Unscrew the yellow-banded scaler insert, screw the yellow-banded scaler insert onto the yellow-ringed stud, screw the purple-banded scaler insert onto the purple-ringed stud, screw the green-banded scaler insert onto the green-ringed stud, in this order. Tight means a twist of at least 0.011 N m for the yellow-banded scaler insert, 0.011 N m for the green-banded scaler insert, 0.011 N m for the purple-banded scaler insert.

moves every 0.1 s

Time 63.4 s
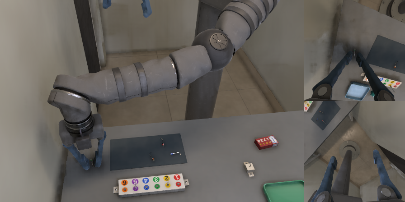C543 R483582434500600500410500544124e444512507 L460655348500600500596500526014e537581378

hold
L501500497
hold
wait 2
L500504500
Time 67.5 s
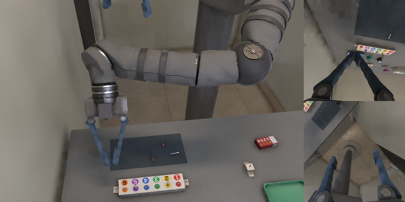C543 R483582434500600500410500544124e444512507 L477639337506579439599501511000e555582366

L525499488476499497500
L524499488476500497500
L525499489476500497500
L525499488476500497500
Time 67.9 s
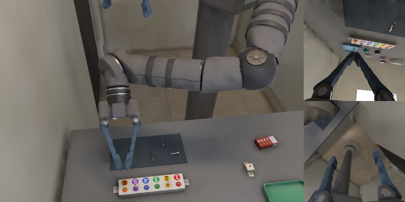C543 R483582434500600500410500544124e444512507 L485639334508561421599500511000e559586366

L525499489475500497500
L524499489475500497500
L525499489475500497500
L526500489476500497500
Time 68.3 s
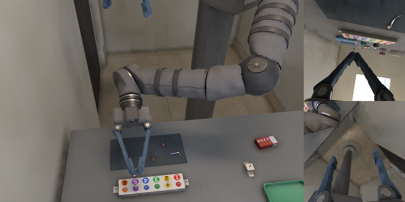C543 R483582434500600500410500544124e444512507 L493639330510537407599500511000e563591367

L529502488477500497500
L531506487479500498500e515514502
L530512488484500498500
L525517490489500499500
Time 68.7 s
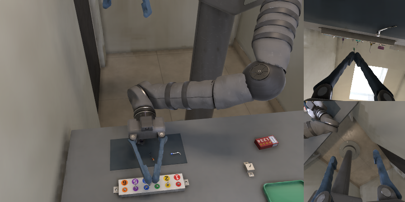C543 R483582434500600500410500544124e444512507 L503641326511515402599500511000e568596368

L517518493
L509516495
L503512498
L501511500
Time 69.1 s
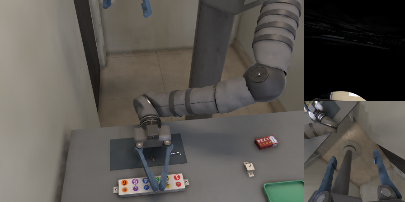C543 R483582434500600500410500544124e444512507 L506646324511512401599500511000e569598368

L501508505
L501504509
L500500509
L499497506500500497500
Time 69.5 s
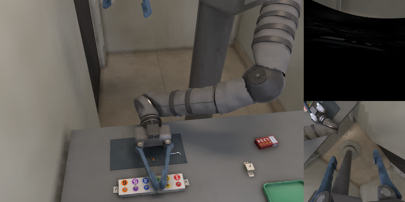C543 R483582434500600500410500544124e444512507 L506647327511512401599500511000e569599369

L495492504500502485500
L492488504500503472500
L494488508499503474500e491496500
L498492512
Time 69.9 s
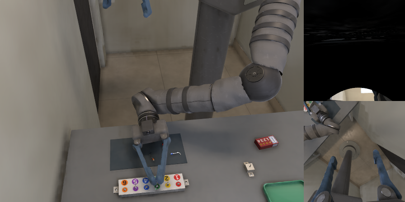C543 R483582434500600500410500544124e444512507 L504644328511509401597476508000e567598370

L501496511
L501498507500500498500
L501500502
hold
hold
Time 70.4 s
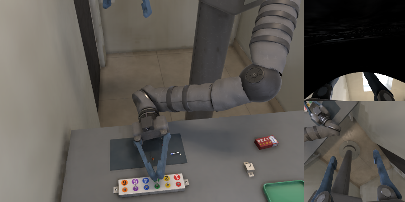C543 R483582434500600500410500544124e444512507 L504643331511509401596473508000e568599370

hold
L501502500
L501503499
L501504499
L500504500
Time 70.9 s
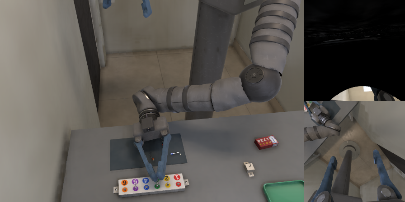C543 R483582434500600500410500544124e444512507 L505644330511509401596473508000e568600370

L500503500
L500503500
hold
L500502500
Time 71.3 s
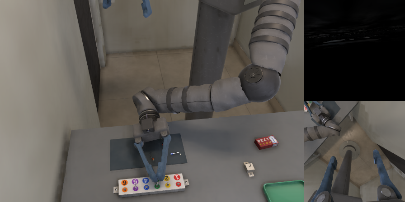C543 R483582434500600500410500544124e444512507 L505645330511509401596473508000e567600371

hold
hold
L500501500500500500510
hold
L500500500502500500500
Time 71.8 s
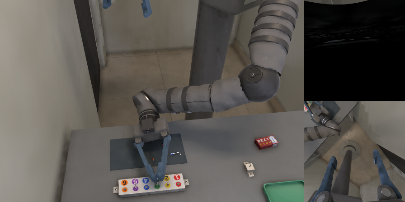C543 R483582434500600500410500544124e444512507 L505645331511509401596473508008e567600371

L500493502510498502500
L500485503519497504500
L501482503530495507492
L501484502537494509508e518466474
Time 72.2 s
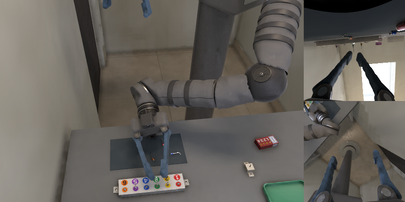C543 R483582434500600500410500544124e444512507 L505642331513526404597475506016e570596367

L500489500541492510500
L500494500541489511500
L500498500539482513500
L501499500536474514500
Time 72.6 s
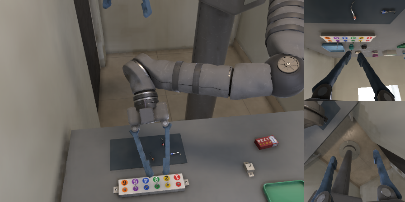C543 R483582434500600500410500544124e444512507 L505640331517566427598484509024e575586360

L500500501533466515500
L500500501530460516500
L500501502527457518500
L499502501524455521500
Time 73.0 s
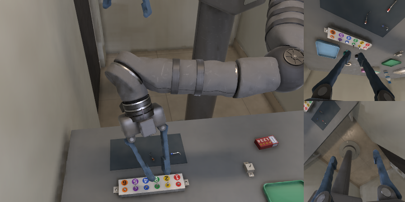C543 R483582434500600500410500544124e444512507 L506640331526589463589492544024e572581359

L499503501520453523500
L498503500517450524500
L498504500512446523500
L498506499508443521500
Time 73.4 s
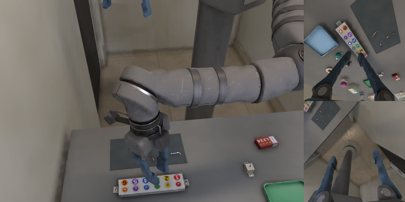C543 R483582434500600500410500544124e444512507 L505641331512599494554499584024e578579357

L498511499503442515500
L499518499501445509484
L499527499500460504500
L500533500
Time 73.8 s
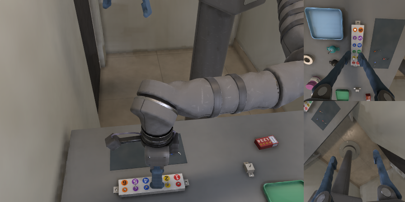C543 R483582434500600500410500544124e444512507 L504646331501600500497500600024e584580356

L500526500
L501516500
hold
hold
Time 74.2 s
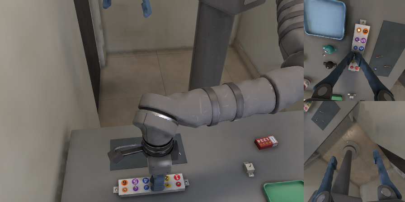C543 R483582434500600500410500544124e444512507 L505653331500600500489500599006e584583357

hold
hold
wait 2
L505501499
L510502499
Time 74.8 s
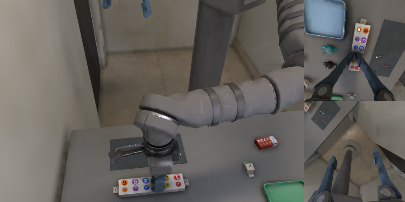C543 R483582434500600500410500544124e444512507 L505653331500600500490500599006e584583357

L510502501
L505502504
L492502503
L480501501
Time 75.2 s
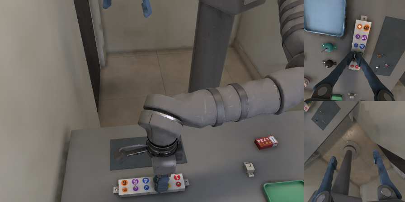C543 R483582434500600500410500544124e444512507 L506654331500600500489500599006e586583357

L479500497
L488500495
L505500497
L519499499
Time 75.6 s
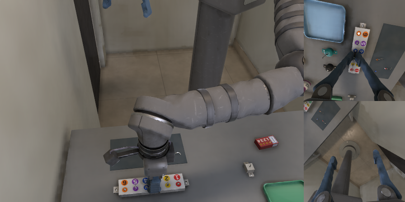C543 R483582434500600500410500545124e444512507 L503654331500600500490500599006e581584358

L520500503
L512500505
L494500503
L481500501
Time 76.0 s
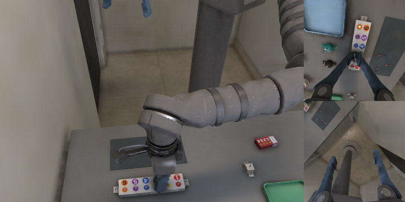C543 R483582434500600500410500544124e444512507 L506654331500600500489500599006e586583357

L479500497
L489500495
L506500497
L520500499
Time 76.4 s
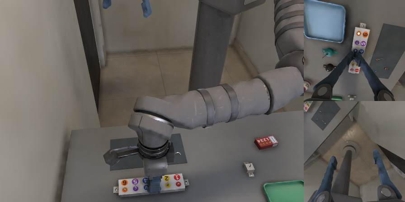C543 R483582434500600500410500545124e444512507 L503654331500600500490500599006e581584358

L520500503
L511500505
L494500503
L481500501
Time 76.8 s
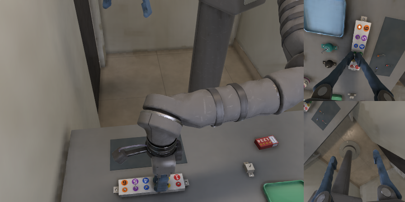C543 R483582434500600500410500544124e444512507 L506653331500600500489500599006e586583357

L480500497
L489500495
L506500497
L519500499
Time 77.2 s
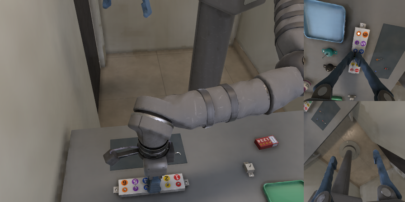C543 R483582434500600500410500545124e444512507 L503654331500600500490500599006e581584358

L520500503
L512500505
L495500503
L481500501
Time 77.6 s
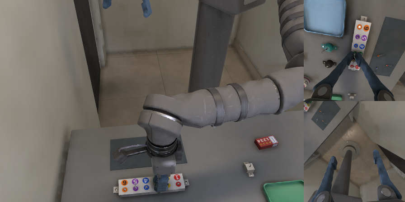C543 R483582434500600500410500544124e444512507 L506654331500600500489500599006e586583357

L480500497
L488500495
L506500497
L519500499
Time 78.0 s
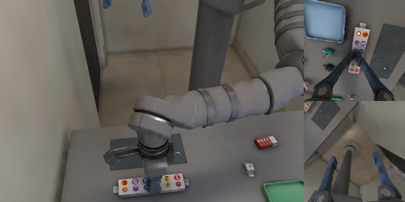C543 R483582434500600500410500545124e444512507 L503654331500600500490500599006e581584358

L520500503
L512499505
L495499504
L481500501
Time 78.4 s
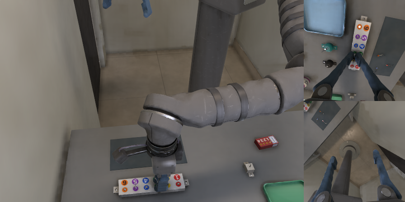C543 R483582434500600500410500544124e444512507 L506653331500600500489501599006e586583357

L479500497
L488501495
L506500497
L520500499
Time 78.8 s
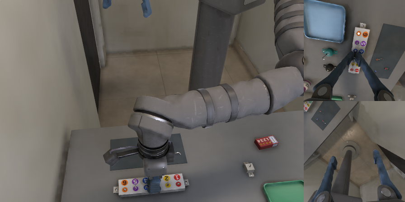C543 R483582434500600500410500545124e444512507 L503653331500600500490500599006e581584358

L520500503
L512501505
L494501503
L481500501
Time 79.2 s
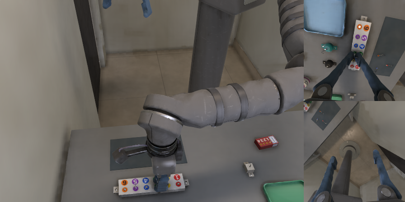C543 R483582434500600500410500544124e444512507 L506654331500600500489500599006e586583357

L480500497
L488500495
L506500497
L519500499
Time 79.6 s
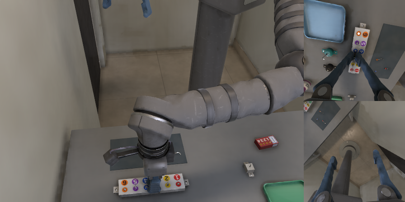C543 R483582434500600500410500545124e444512507 L503653331500600500490500599006e581584358

L520500503
L512500505
L495501503
L481500501
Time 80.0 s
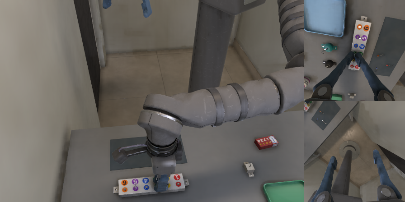C543 R483582434500600500410500544124e444512507 L506653331500600500489500599006e586583357

L480500497
L487500496
L500500498
L509500500
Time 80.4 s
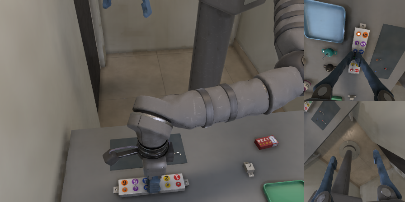C543 R483582434500600500410500545124e444512507 L502653331500600500490500599006e581584358

L510500502
hold
hold
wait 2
L501500500500500500494
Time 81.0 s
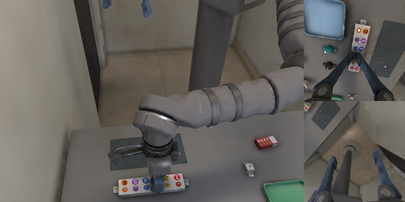C543 R483582434500600500410500544124e444512507 L504653331500600500490500599006e584583358

hold
L500500500
hold
hold
hold
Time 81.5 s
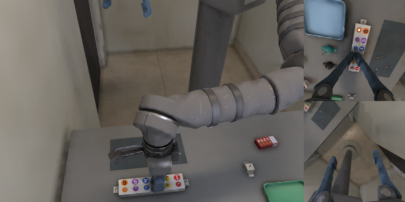C543 R483582434500600500410500544124e444512507 L505653331500600500490500599003e584583358

L500500500500504500500
L500500500500512500500
L500500500500520500500
L500500500500524500500
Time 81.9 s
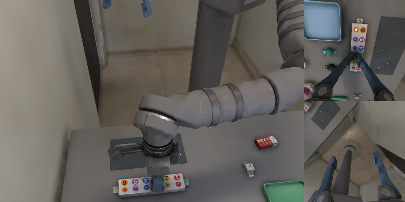C543 R483582434500600500410500544124e444512507 L505653331500600500503500600003e584584358

L500500500500526500500
L500500500500526500500
L500500500500526500500
L500500500500525500500
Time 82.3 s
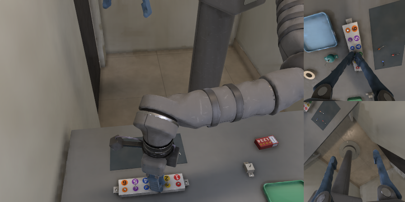C543 R483582434500600500410500544124e444512507 L505653331500600500532500595003e584584358

L500500500500524500510
L500500500500521500508
L500500500500516500500
hold
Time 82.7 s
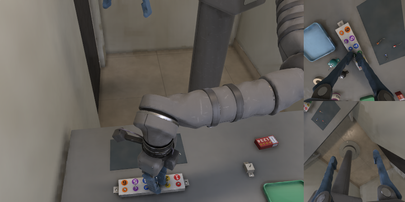C543 R483582434500600500410500544124e444512507 L505653331500600500552500585014e584585358

hold
hold
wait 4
L498497501500500500510
L497494501
